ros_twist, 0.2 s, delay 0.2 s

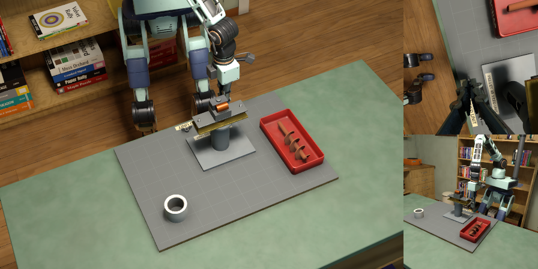R 540 130 91, 1 1 -100, 96 27 1, 3. Base. Camera 1741 -119 1388, -64 9 -77, 18 98 -3

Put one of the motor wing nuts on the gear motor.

twist: {linear: {x: 0.035, y: 0.004, z: 0.213}, angular: {x: -0.03, y: 0.02, z: 0.34}}
gripper: {position: 0.000}
cmd_vel: {linear: {x: 0.000, y: 0.000}, angular: {z: 0.00}}
